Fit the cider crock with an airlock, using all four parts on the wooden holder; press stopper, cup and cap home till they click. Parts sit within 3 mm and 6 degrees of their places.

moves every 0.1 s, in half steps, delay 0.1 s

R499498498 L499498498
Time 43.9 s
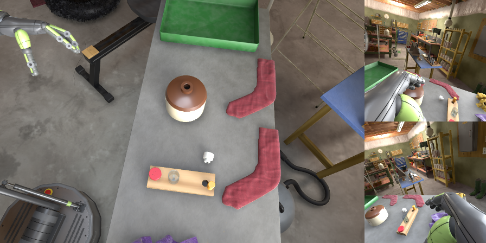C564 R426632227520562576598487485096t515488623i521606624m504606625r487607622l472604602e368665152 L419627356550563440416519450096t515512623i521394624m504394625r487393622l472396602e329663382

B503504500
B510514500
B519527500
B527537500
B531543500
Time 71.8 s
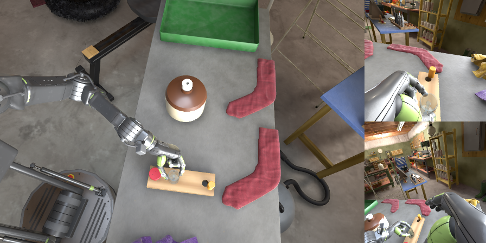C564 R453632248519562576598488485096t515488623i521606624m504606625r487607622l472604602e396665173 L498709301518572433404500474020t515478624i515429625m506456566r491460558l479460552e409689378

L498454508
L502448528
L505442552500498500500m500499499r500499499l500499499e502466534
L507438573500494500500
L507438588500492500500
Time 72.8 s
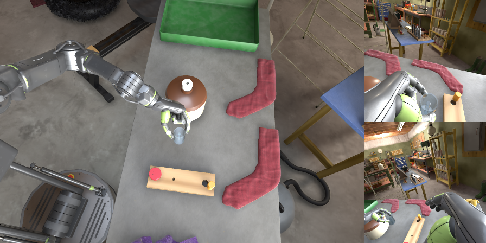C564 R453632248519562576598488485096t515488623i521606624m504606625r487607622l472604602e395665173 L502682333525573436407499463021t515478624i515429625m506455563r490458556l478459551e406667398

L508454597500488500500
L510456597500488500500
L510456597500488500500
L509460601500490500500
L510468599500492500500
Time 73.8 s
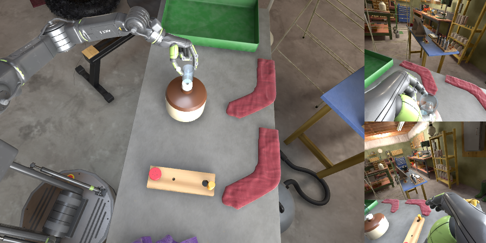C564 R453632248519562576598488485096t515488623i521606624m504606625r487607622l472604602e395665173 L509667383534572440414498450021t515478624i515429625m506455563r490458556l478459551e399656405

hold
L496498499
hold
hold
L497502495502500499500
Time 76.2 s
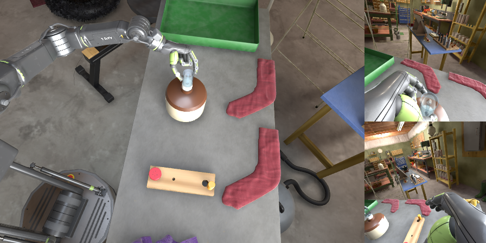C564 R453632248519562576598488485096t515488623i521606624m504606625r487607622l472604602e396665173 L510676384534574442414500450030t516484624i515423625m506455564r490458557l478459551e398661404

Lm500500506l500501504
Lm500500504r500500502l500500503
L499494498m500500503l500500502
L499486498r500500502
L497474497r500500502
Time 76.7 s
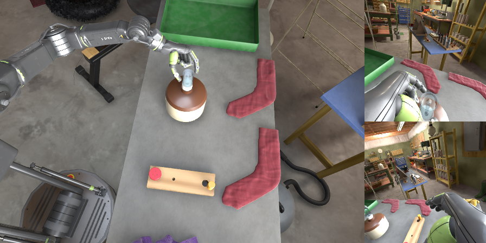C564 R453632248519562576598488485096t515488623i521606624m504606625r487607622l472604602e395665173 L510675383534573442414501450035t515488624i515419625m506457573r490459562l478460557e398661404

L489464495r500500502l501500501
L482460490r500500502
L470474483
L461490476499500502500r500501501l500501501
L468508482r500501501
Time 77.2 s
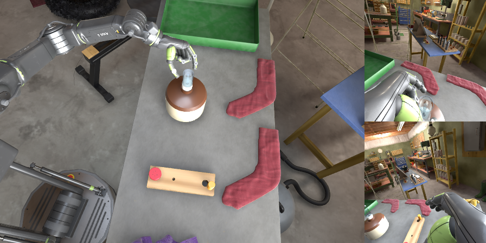C564 R453632248519562576598488485096t515488623i521606624m504606625r487607622l472604602e395665173 L506668382535573442414501450035t515488624i515419625m506457574r490459565l479460559e396660405

L482516490
L493520496
L496520499
L496522499
L494526500i499500500
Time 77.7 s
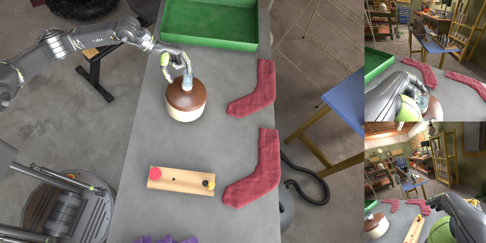C564 R453632248519562576598488485096t515488623i521606624m504606625r487607622l472604602e396665173 L502672379534573441414500449035t515488624i516419625m506457574r490460566l479461560e393665404

L492534500
L494540500
L496546501i496501500
L496552501i495502500
Li494503500
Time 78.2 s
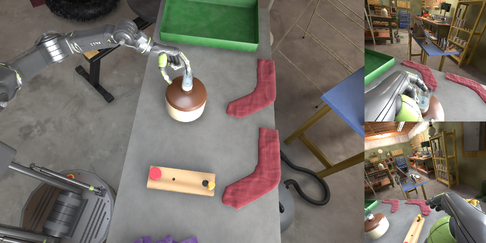C564 R452632248520562576598487485096t515488623i521606624m504606625r487607622l472604602e396665173 L501673379538572442414505449036t515488624i520417625m506457574r490460566l479461560e391668403

Li492504500
L502548501
Li491506500
Li491506500
L502540499i490507500
L502532499i490507500
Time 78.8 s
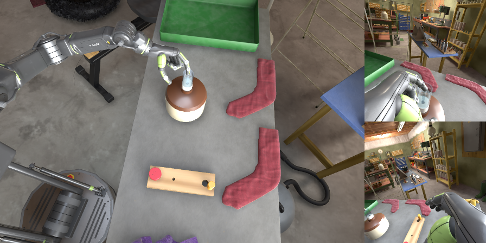C564 R452632247520561576598487485096t515488623i521606624m504606625r487607622l472604602e396665173 L501674379540571442414507450036t515488624i520417625m506457574r490460566l479461560e390669402

L502524499
L502516499i492507499
L502508501i493507499
L500500500
L498488499
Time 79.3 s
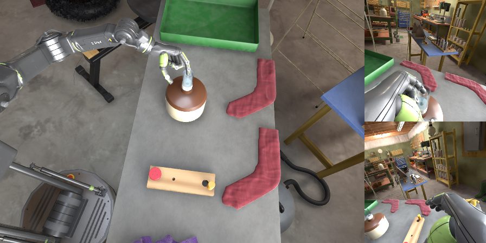C564 R453632248520562576598488485096t515488623i521606624m504606625r487607622l472604602e396665173 L502672379537573442413504450035t515488624i513420626m506457574r490460566l479461560e392666403

L497474497i496504499
L503458482i498501499
L509458463t500495500i501505499
L520478435500502500500i502504500e530464505
L529500413t500495500e537458503
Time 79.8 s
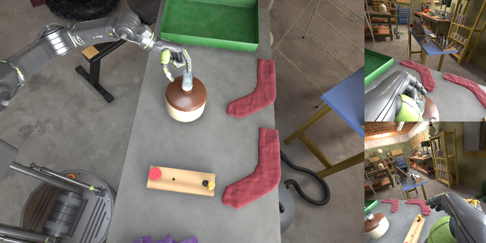C564 R453632248519562576598487485096t515488623i521606624m504606625r487607622l472604602e396665173 L503666376534574441414500450032t515487624i514424625m506457574r490460566l479461560e396660405

L532516407498504499500t500496500e539454501
L530524415497504497500t500496500i500505499l500499499e539472495
L527532416497504497500t500501500i500501500l500499500e546514478
L529538411496506499500t500499500i500499500e554560458
L533542405496508499500e557578442
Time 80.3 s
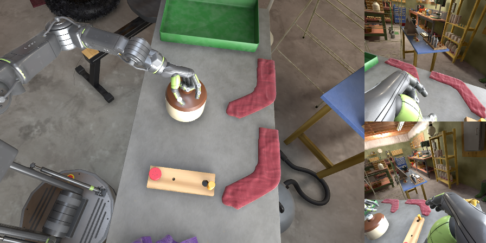C564 R453632248519562576598488485096t515488623i521606624m504606625r487607622l472604602e396665173 L511671352532573439412500453023t515481624i515429625m506457574r490460566l478461559e407653404

L533544405497508497500
L531546405499508498500
L528550408498506499500
L529552411496506499500
L529554411497506497500
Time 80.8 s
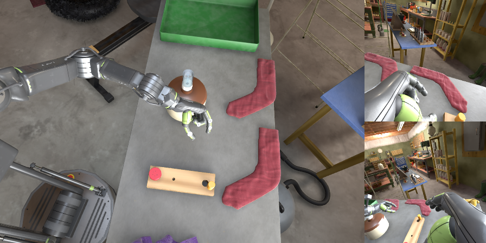C564 R453632248519562576598488485096t515488623i521606624m504606625r487607622l472604602e395665173 L521683326528571435409499460024t515480624i515427625m506457574r490460566l478460560e421671387

L528554414499504498500
L528558414498502499500
L526558422498502499500
L519554437e516530434
L513544456
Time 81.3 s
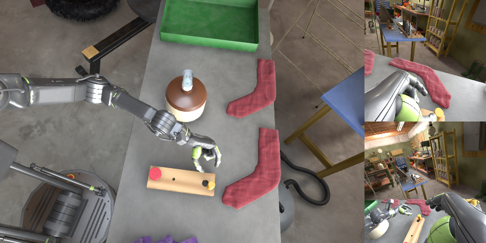C564 R453632248519562576598488485096t515488623i521606624m504606625r487607622l472604602e396665173 L529699303526569432407500464024t515480624i515427625m506457574r490460566l478460560e429681368

L506530475
L501514490
hold
L498500501
hold
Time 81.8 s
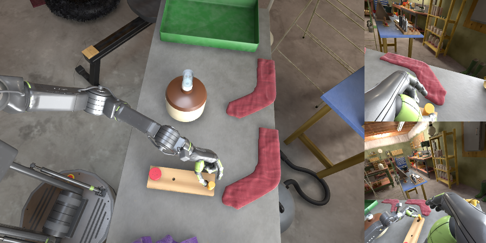C564 R453632248519562576598487485096t515488623i521606624m504606625r487607622l472604602e395665173 L531706296526569432407500464024t515480624i515427625m506457574r490460566l478460560e430684361

hold
L498500499
L499508498
L500518494
L503526490t500498500i500502500
L503526490i500503500
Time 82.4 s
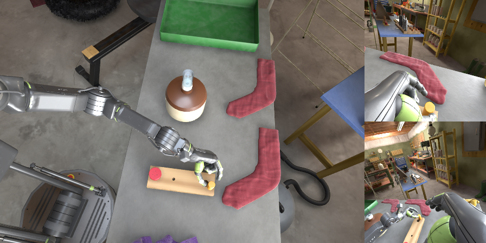C564 R453632248519562576598488485096t515488623i521606624m504606625r487607622l472604602e395665173 L531708296526569432407500464024t515480624i515427625m506457574r490460566l478460560e430685360

L500518494t499500500i500501500
L499508498t500498500i500503500
Lt499500500i500501500
Lt500497500i500504500
Lt500499500i500501500
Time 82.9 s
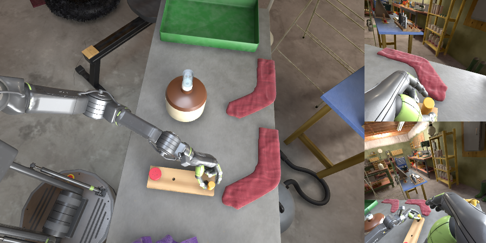C564 R453632248519562576598488485096t515488623i521606624m504606625r487607622l472604602e395665173 L532713294526569432407500464020t515478624i516430625m506457574r490460566l478460560e430686358

Lt500496500i499505500
Lt500496500i500505500
Lt500496500i500505500
Lt500496500i500506500
Lt500496500i500506500
Lt500499500i500503499
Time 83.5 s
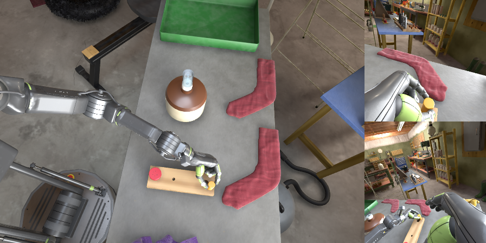C564 R453632248519562576598488485096t515488623i521606624m504606625r487607622l472604602e395665173 L532713294526569432407500464012t515473624i515436626m506457574r490460566l478460560e430686358

Lt500493498i501507497m500500499r500500499l500500499
Lt501488497i502511496m500500497r500500497l501500497
Lt501485496i502513496
Lt501485496i502513496m500500497r500500497l501500497
Lm500500497r500500497l500500498
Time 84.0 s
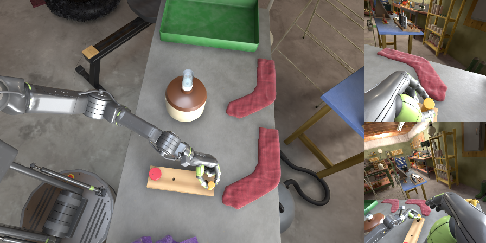C564 R453632248519562576598488485096t515488623i521606624m504606625r487607622l472604602e395665173 L532713294526569432407500464010t515472624i515438625m506457572r490460563l479460557e430686358

Lm500500497r500500497l500500498
Lm500500497r500500497l500500498
hold
Lm500500497r500499497l500499498
L498488501
L496476505m500500497l500499498
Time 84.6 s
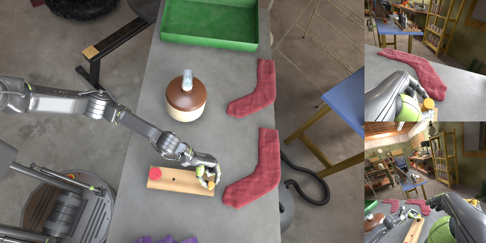C564 R453632248519562576598488485096t515488623i521606624m504606625r487607622l472604602e395665173 L532713294526569432407500464010t515472624i515438625m507456567r491460559l479460554e430686358

L491460522r499499499l500499498
L487446544
L481436563500494500500m500499499r499499499
L477432577500488500500
L475432584500484500500e474482557
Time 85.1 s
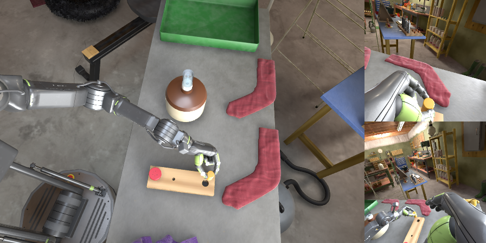C564 R453632248519562576598488485096t515488623i521606624m504606625r487607622l472604602e395665173 L530702303528569433408500462010t515472624i515438625m507456564r490459557l478458551e428682367

L472432588500480500500m500499499r500498499e473482555
L472436587500478500500e473478555
L472436588500476500500e474474553
L472438588500472500500e473474546
L471440589501472498500
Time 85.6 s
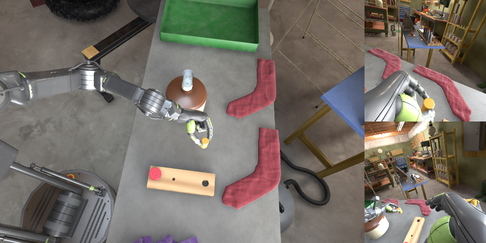C564 R453632248519562576598488485096t515488623i521606624m504606625r487607622l472604602e396665173 L523685327540569439417500445011t515472624i515438625m507455562r490457556l478458551e421677382

L471442589500472500500
L470444591500472500500
L471446589500474500500
L472446592500476500500e468462538
L472448592500480500500e464464535
